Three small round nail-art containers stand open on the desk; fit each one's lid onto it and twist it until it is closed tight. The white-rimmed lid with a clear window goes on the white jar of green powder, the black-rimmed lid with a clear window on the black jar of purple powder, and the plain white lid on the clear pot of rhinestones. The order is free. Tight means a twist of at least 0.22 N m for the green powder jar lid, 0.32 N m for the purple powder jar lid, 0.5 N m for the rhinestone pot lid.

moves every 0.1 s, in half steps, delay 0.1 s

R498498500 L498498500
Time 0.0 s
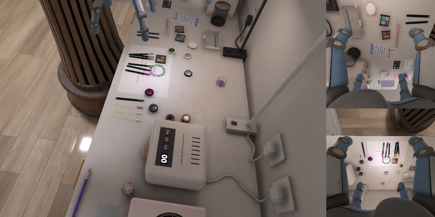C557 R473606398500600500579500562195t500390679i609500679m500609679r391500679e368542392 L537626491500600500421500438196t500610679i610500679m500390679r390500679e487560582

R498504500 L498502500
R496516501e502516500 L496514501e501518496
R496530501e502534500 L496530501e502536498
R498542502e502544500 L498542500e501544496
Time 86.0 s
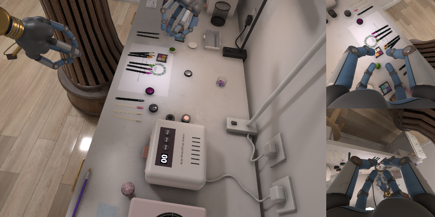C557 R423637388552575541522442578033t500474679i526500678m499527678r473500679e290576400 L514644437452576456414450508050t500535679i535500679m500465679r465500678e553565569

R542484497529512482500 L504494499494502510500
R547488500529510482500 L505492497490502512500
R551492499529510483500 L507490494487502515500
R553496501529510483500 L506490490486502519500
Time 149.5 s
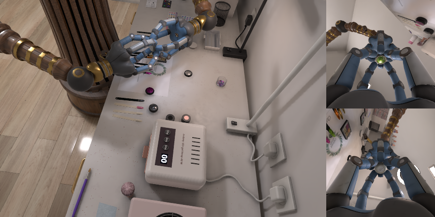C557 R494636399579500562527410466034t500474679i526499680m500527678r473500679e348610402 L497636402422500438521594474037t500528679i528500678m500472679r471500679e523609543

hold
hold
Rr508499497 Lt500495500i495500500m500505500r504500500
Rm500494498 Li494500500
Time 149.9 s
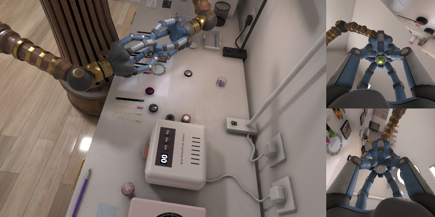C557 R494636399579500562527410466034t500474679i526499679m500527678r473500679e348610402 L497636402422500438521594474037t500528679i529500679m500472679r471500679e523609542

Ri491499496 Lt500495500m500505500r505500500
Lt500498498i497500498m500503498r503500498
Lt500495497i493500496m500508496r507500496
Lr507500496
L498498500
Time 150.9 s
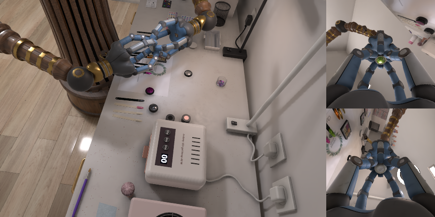C557 R494636399579500562527410466035t500473679i526499680m500527679r472500680e348610402 L497636402422500438521594474032t500525679i525500678m500474678r473500678e523609542

Rt500499500i499500500m500499500r500500501
Ri501500500m500501500r499500500
Rt500498500i502500500m500502500r498500500
Rt500498499i502500499m500502499r498500499
Rt500497500i503500500m500503500r497500500
Rt500497500i503500500m500503500r497500500
Ri504500500
hold
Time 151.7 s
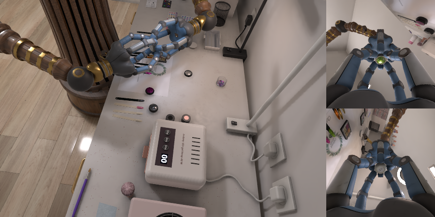C557 R494636399579500562527410466043t500469679i531499679m500531678r468500679e348610402 L497636402422500438521594474032t500525679i525500678m500474678r473500678e523609542

hold
Ri500501500
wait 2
R495498497t500497500i503500500m500503501r497500500
R490498494
R481498490m500503500
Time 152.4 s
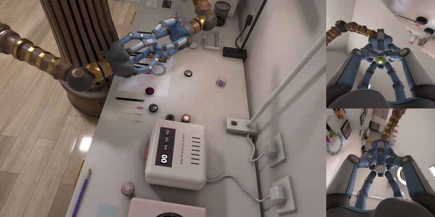C557 R493636398579500562527410466046t500467679i533500679m500533679r467500679e348610402 L497636402422500438521594474032t500525679i525500678m500474678r473500678e523609542

R474498485e492492491 L498498502
R467498479e487490488 L501498506
R462498474e486492491 L506498509502500500500
R455496473e482492494 L509498512505500497500
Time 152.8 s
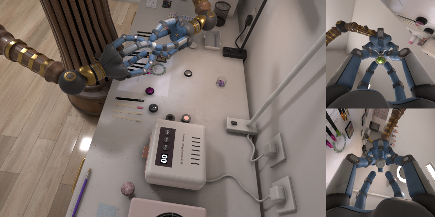C557 R487636394579500562527410466050t500465679i535500679m500535679r465500679e344609401 L497636402422500438521595475032t500525679i525500678m500474678r473500678e523609543

R449494472502498502500e478492494 L512500516509500496500
R450492476e475492497 L514500517513500495500
R455490483502500502500e475492497 L512500518517500492500
R461490490503500503500 L512500520521500491500
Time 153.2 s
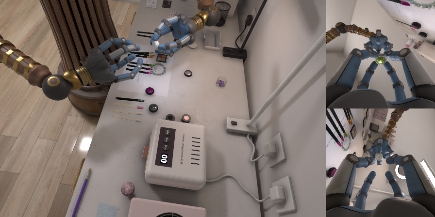C557 R477634388579500562528411464050t500465679i535500679m500535679r465500679e338608401 L500636405422508438524596483032t500525679i525500678m500474678r473500678e526606546

R468492495503498503500 L513502522523498491500r505500498e543460519
R477492499502498502500 L511502522525496491500t500495497i496500498m499507497r506500497e547452520
R485494499 L511504522528496488500i495500498r507500497e548444516
R492496500 L511502522532496487500e552436511
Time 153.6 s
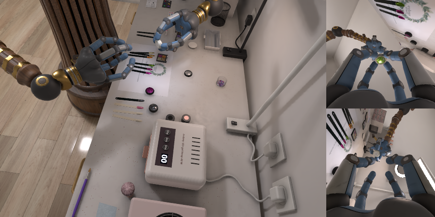C557 R471633387579500562530412463050t500465679i535500679m500535679r465500679e333607401 L503638410425525439530595501031t500525678i525500678m500474678r474500678e535598552

L509504525534494487500t500495498e557430506
L509506525532494487500e558424502
L509506523532492487500e554418493
L509506521534490485500
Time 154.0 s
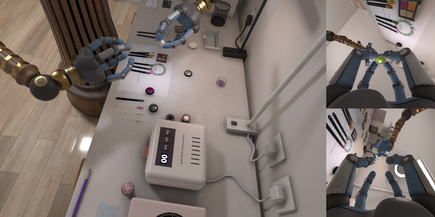C557 R470633386578500562530412463050t500465679i535500679m500535679r465500679e332606401 L506640415431546445539589526031t500525678i525500678m500474678r474500678e546583555

L507506521532490485500
L505508522532490485500
L507510521532488485500
L507510521532486485500e537402451
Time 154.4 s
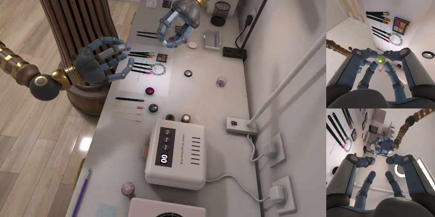C557 R470633386578500562530412463050t500465679i535500679m500535679r465500679e332606401 L508643419442566453545574550031t500525678i525500678m500474678r474500678e557563551

L507510521529486483500e531400444
L505510522529484483500e523402436
L505512522529484483500e514410432
L504514520529484483500e506416425
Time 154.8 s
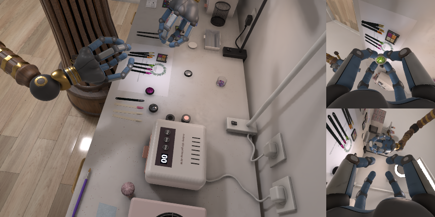C557 R470633386578500562530412463050t500465679i535500679m500535679r465500679e332606401 L510646424455582464545556570031t500525678i525500678m500474678r474500678e564541541

L504516520527482482500
L504518520527480482500
L505518522527480482500
L505522522524480480500e488472435
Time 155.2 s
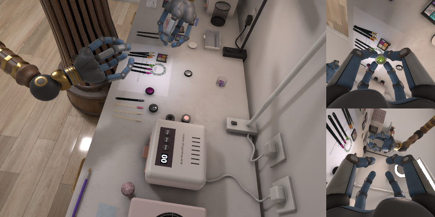C557 R470633386578500562530412463050t500465679i535500679m500535679r465500679e332606401 L512651429471593477540534585031t500525678i525500678m500474678r474500678e564524525

L503524522522480481500e488506454
L504526520522480481500e489518457
L504528520521480481500
L503530516517482482500
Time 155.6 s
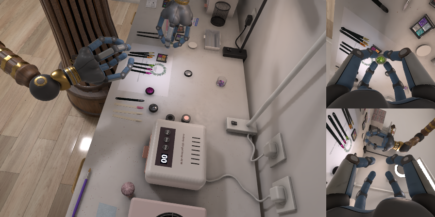C557 R470633386578500562530412463050t500465679i535500679m500535679r465500679e332606401 L514657434487599490529514595031t500525678i525500678m500474678r474500678e562522515

L503532516513484485500e489532470
L503534514510486488500e494552489
L503534514508488490500e494546491
L502532510505492493500
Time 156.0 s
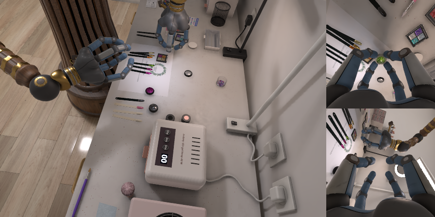C557 R470633386578500562530412463050t500465679i535500679m500535679r465500679e332606401 L515665437498600498519502598031t500525678i525500678m500474678r474500678e560528509

L499526504502496498500
L498518502m500508497
L500510502
hold
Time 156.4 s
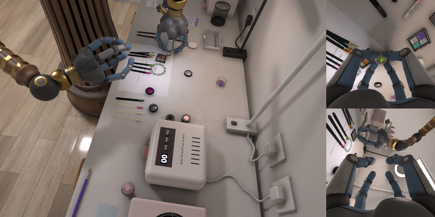C557 R470633386578500562530412463050t500465679i535500679m500535679r465500679e332606401 L516670438500600500516500599031t500525678i525500678m500474679r474500678e559534507

L498500502
hold
hold
hold
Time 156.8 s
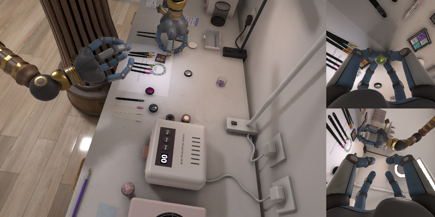C557 R470633386578500562530412463050t500465679i535500679m500535679r465500679e332606401 L516670438500600500516500599031t500525678i525500678m500474679r474500678e559534507

hold
Lt500496498i497501499m500506497r505500498
Lt500499499i499500499m500502499r502500499
Lt500501500i501500500m500499500r499500500
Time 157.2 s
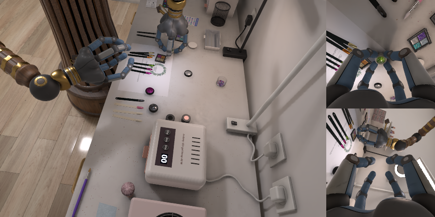C557 R470633386578500562530412463050t500465679i535500679m500535679r465500679e332606401 L516670438500600500516500599031t500525678i525500679m501474679r474500678e559534507

Lt500501500i501500500m500499500r498500500
Lt500502500i502500500m500498500r498500500
Lt500502500i503500500m500498500r498500500
Lt500502500i502500500m500498500r498500500
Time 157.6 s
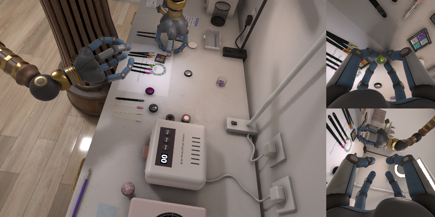C557 R470633386578500562530412463050t500465679i535500679m500535679r465500679e332606401 L516670438500600500516500599035t500527678i527500679m501472679r472500678e559534507

Li502500500m500498500r499500500
Lr501500500
Lr501500500
L498498502t500501500i501500500r500500501
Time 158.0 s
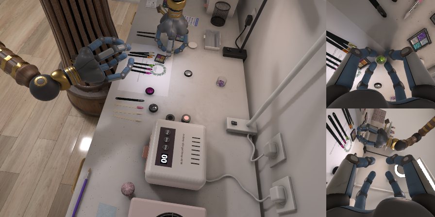C557 R470633386578500562530412463050t500465679i535500679m500535679r465500679e332606401 L516670438500600500516500599039t500529678i529500679m501471679r471500678e559534507

L499494504r499500500
L500488502m499499500r499500500
L500482502
L498478502
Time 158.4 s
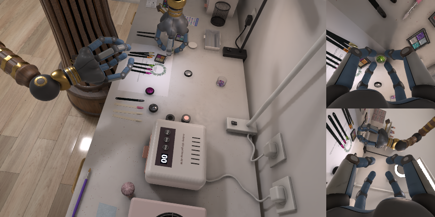C557 R470633386578500562530412463050t500465679i535500679m500535679r465500679e332606401 L516669438500600500516500599040t500530678i530500679m500470679r470500678e559534508

L498484502
hold
L500500502
hold
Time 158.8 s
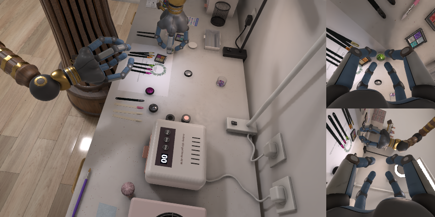C557 R470633386578500562530412463050t500465679i535500679m500535679r465500679e332606401 L515666438500600500516500599041t500530678i530500679m500470679r470500678e559532508

hold
hold
L516472509500488498500t500506500i506500500m500494500r494500500e507476513
L539448518500472498500t500508500i508500500m500493500r492500500e513460532
L561450526500460500500
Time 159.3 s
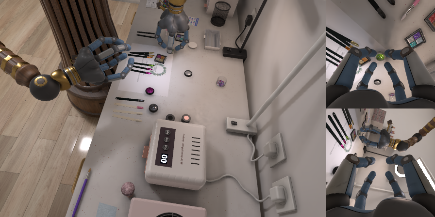C557 R470633386578500562530412463050t500465679i535500679m500535679r465500679e332606401 L517664438500600500512500599043t500531679i531500679m500469679r469500678e560530509

L574466531500452502500
L583478533500446502500e513492561
R500498502 L585486533500444500500e511494559
L581494532500446498500e509500551
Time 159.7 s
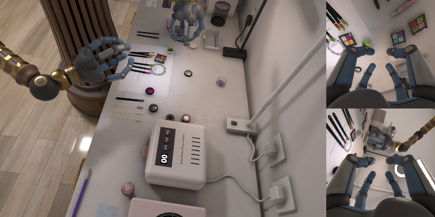C557 R470633386578500562530412463050t500465679i535500679m500535679r465500679e332606401 L532656445500600500477500597055t500538679i537500679m500463679r462500678e564524523

Re503506497 L570502530500452500500e505508544
L552508524500464500500e502514530
L534512515500478498500e501512512
L514512509500490498500
